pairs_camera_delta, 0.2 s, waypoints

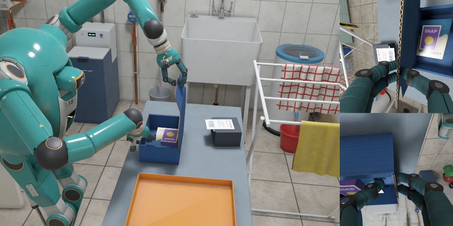R -114 103 1437, 5 35 93, -99 -9 9, 21, tips 0 -30 145, 12 10 146, -12 8 147. L 42 -115 1410, 43 80 41, -89 32 32, 0, tips 0 13 143, 12 -2 145, -12 -2 144. Base. Camera 902, 2 -86 -51

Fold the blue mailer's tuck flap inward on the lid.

R: position x=+0 y=+0 z=+0 grip=-3 thumb thumb_x=+0 thumb_y=+0 thumb_z=+0 index index_x=+0 index_y=-4 index_z=+0 middle middle_x=+0 middle_y=-4 middle_z=+0 | L: position x=+0 y=-1 z=-1 thumb thumb_x=+0 thumb_y=-15 thumb_z=-8 index index_x=+0 index_y=+14 index_z=-7 middle middle_x=+0 middle_y=+9 middle_z=-5 | base forward=+0 left=+0 turn_left=+0.0
